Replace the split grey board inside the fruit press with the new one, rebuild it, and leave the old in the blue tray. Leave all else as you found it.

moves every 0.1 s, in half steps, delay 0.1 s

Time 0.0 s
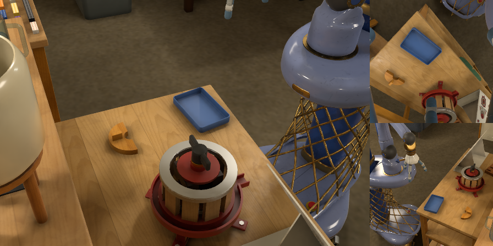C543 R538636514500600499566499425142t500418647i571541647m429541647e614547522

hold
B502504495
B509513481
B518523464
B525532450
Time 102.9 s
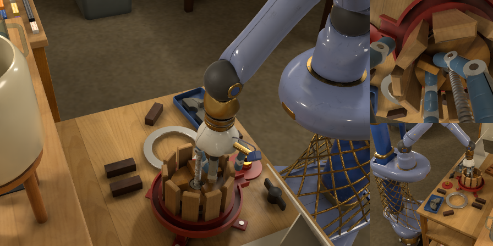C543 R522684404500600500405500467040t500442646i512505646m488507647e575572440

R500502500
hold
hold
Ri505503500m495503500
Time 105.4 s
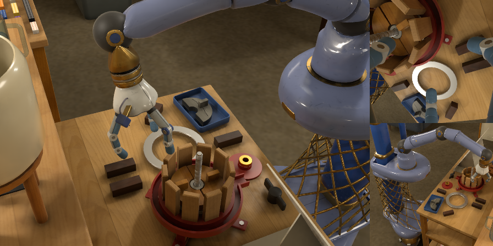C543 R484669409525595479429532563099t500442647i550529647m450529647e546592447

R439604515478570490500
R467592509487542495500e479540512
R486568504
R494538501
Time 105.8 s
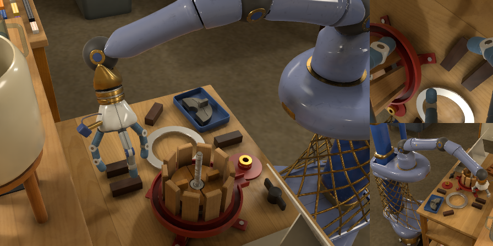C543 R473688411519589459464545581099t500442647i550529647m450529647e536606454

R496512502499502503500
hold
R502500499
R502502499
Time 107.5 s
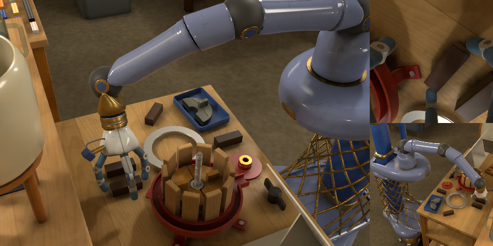C543 R472705411518589458465545582095t500442647i547527647m453527647e533616454

hold
Ri497499500m502498500
Ri496499500m504498500
Ri495499500m505498500
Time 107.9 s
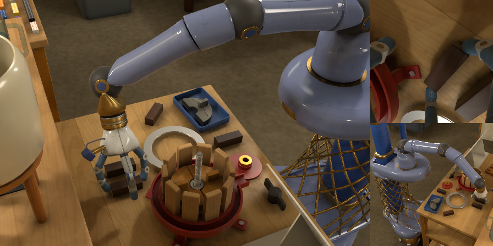C543 R472705411518589458465545582092t500442647i545525647m455525647e533616454

Ri494499499m506498499
hold
Ri494499499m507499499
hold
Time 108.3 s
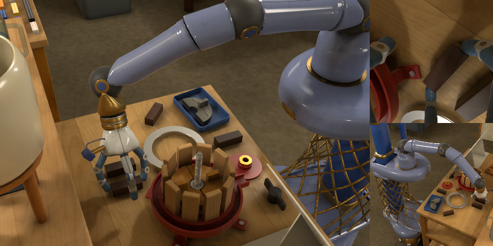C543 R472705411518589458465545582090t500442647i544525646m456524646e533616454

hold
R500474500
R500446500
R502418499
R505398497
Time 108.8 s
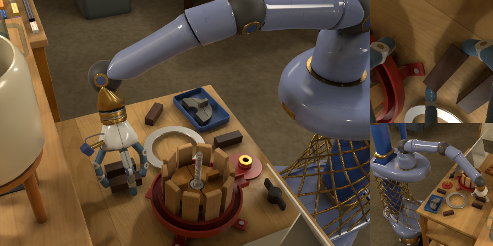C543 R472700411517589458465546582090t500442647i544525646m456525646e534612454

R519388493
R533390485e541424488
R549400477
R564410471
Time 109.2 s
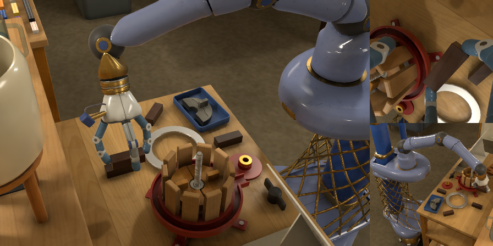C543 R476676409517589458465546582090t500442647i544525646m456525646e541596453

R576422465502498499500
R585430459
R588436457
R591440458
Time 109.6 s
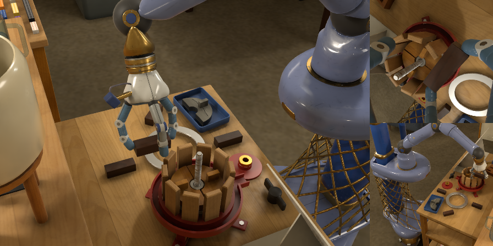C543 R492658402517589458465545582090t500442647i544525646m456525646e556578450

R594446457
R591462458
R565518470499496498500
R536570483
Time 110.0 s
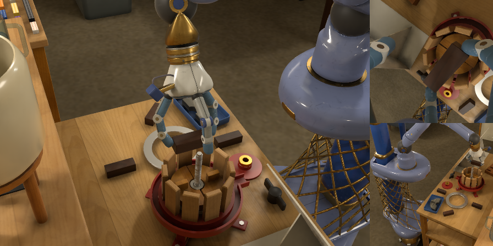C543 R513647393517589458465545582090t500442647i544525646m456525646e572565451

R515578493
R506558499e491516480
R501530502
hold
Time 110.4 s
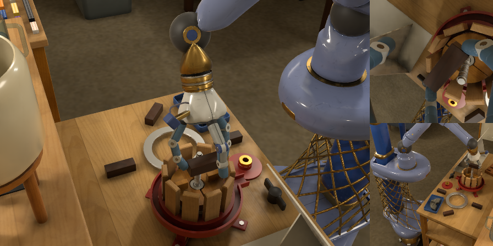C543 R518662391518589458464546581090t500442647i544525646m456525646e571568447

hold
hold
R500522500
R500546500
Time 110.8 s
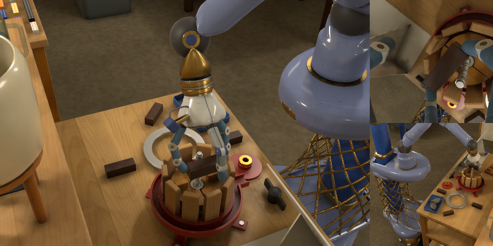C543 R518663391518589458464546581090t500442647i544525646m456525646e571568447

R500558500502498499500
R500558500
R500546500
R500532500
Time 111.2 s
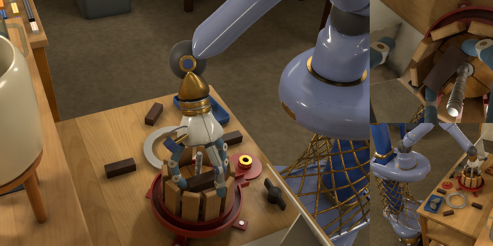C543 R518676390519589459463545581090t500442647i544525646m456525646e567573444

R501522502
R499516503
R498508501
R500502500
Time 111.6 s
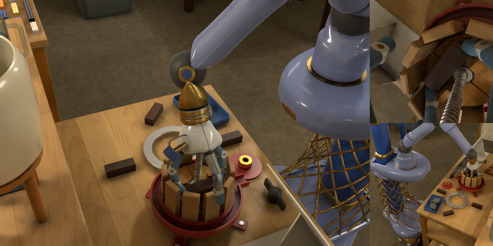C543 R518681391519589459463545581090t500442647i544525646m456525646e565576443

hold
hold
Ri504502500m494504500
Ri507504500m490506500
Ri509505500m489506499
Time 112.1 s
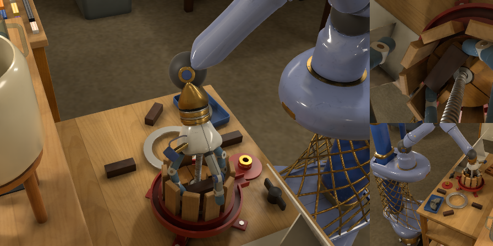C543 R518681391519589459463545581093t500442647i546526646m454526646e565576442

Ri504502500m495502500
Ri499500500m502499500
Rm504498501
Ri497499500m504498500
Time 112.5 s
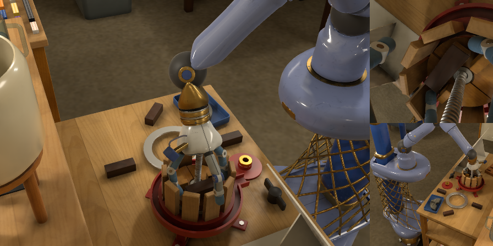C543 R518681391519589459463545581101t500442647i551529646m448529646e565576442

hold
hold
R500490500m501500500
R500478500498500501500
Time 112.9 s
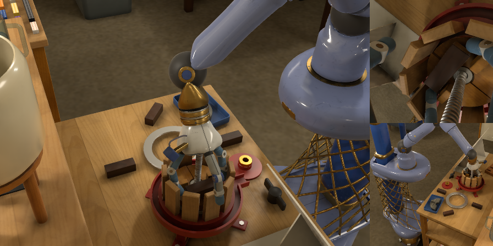C543 R518681391519589459463545581098t500442647i549528646m451528646e565576442

R500460500
R501446502
R500446500
R500458500
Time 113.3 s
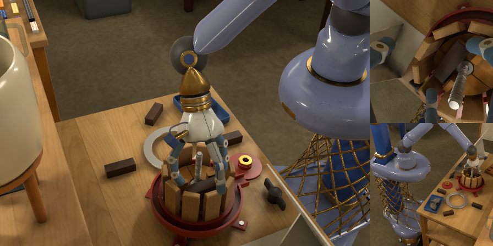C543 R518671391518589458463546581098t500442647i549528646m451528646e567572445

R500478500
R500492500
hold
R500500500
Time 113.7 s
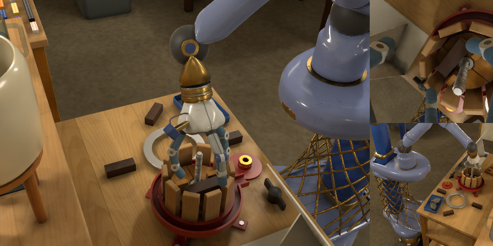C543 R518667391519589458463546581098t500442647i549528646m451528646e569570446

R501496502i502501500m498501500
R497476508
R492458521
R482474557502492499500
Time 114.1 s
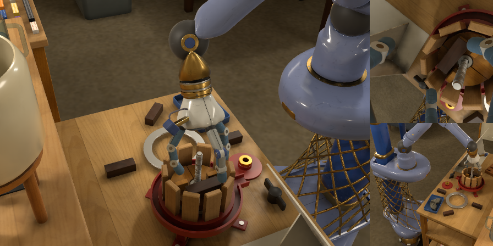C543 R517663392519589458463546581100t500442647i550529646m450529646e570569447

R469502591502484499500
R462520608499476498500e461512525
R462532610499470498500
R462536610502468499500
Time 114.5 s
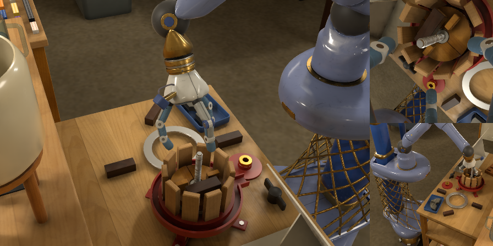C543 R511664412524589461452546575100t500442647i550529646m450529646e565568453

R462536610502466499500
R463538612502466499500
R464538609502468499500
R464536609502466499500
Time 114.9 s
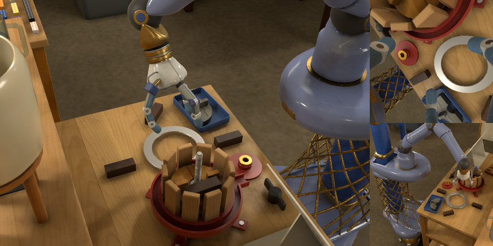C543 R502673437533589469434545560100t500442647i550529646m450529646e553575459

R465536606500466500500
R464536609500466500500
R464536609502468499500
R463536607502474499500
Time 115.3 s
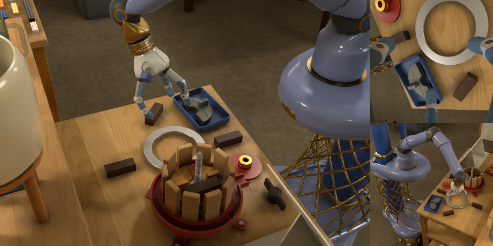C543 R495680458540589477422546543100t500442647i550529646m450529646e541585468

R467536601501482502500e462552537
R478540572501490502500e474542525
R487540539
R494524516
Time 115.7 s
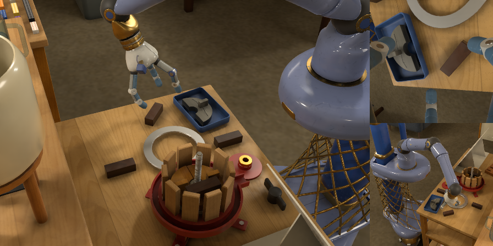C543 R488689480543589484417546531100t500442647i550529646m450529646e533596476

hold
hold
R499500498
R499504498
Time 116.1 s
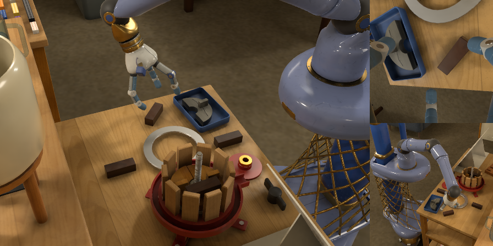C543 R487691481542589484417545532100t500442647i550529646m450529646e531598477

R499518498
R498536496
R498550496
R498554496
